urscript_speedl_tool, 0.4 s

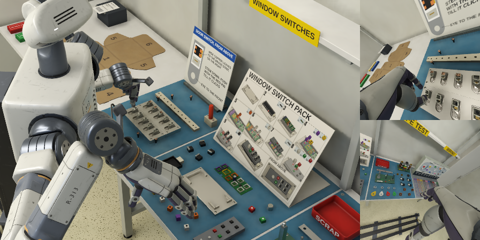R -37 847 782, 0 100 0, 100 0 -5, 96, tips 15 -12 123, 21 106 124, 4 106 125, -13 107 122, -28 104 102. L -177 1324 1759, 0 100 1, -20 1 -98, 7, tips 15 -31 124, 15 -63 125, 7 -43 74, -9 -40 66, -21 -39 59. Base. Camera 1392, 0 63 78, 100 0 0

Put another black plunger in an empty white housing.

speedl(in_tool([0.000, 0.000, 0.000, 0.00, 0.00, 0.00]), a=5) # right
rq_move(0) # right
set_thumb([0.000, 0.000, 0.000]) # right
set_index([0.000, 0.000, 0.000]) # right
set_middle([0.000, 0.000, 0.000]) # right
set_ring([0.000, 0.000, 0.000]) # right
set_little([0.000, 0.000, 0.000]) # right
speedl(in_tool([-0.163, -0.013, 0.037, 0.08, -0.02, -1.17]), a=5) # left
rq_move(237) # left
set_thumb([0.000, 0.000, 0.000]) # left
set_index([0.000, 0.000, 0.000]) # left
set_middle([0.000, 0.000, 0.000]) # left
set_ring([0.000, 0.000, 0.000]) # left
set_little([0.000, 0.000, 0.000]) # left
set_base([0.000, 0.000, 0.000])
